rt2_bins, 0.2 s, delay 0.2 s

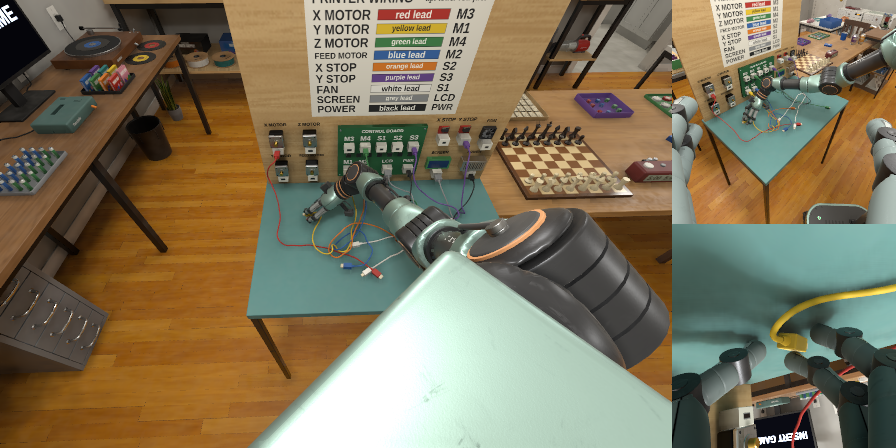R 625 -425 19, 55 37 -75, -42 90 14, 23, tips 0 -23 144, 12 28 147, -12 7 146. L 431 127 554, 0 -96 -29, -100 0 0, 126, tips 0 75 145, 12 -74 147, -12 -74 147. Base. Camera 109 -52 746, 45 -42 -78, -68 -73 0

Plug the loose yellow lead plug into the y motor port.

0 127 129 127 127 129 135 208 128 128 129 128 128 128 128 128 128 128 128 128 128 128 128 0 128 128 128 128 128 128 128 128 128 128 128 128
